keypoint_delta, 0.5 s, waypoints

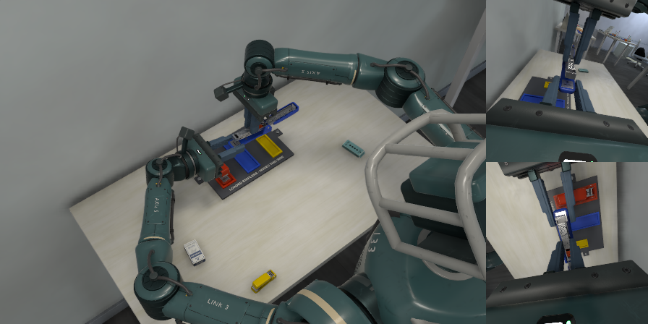R 10 953 790, -7 100 -5, -57 0 82, 12. L -30 989 762, 81 18 56, 57 -1 -82, 28. Base. Camera 1124, -1 81 58, 100 1 0

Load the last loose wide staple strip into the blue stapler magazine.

R499503500497500504502500496 L500500500497499504503499496 B500500500
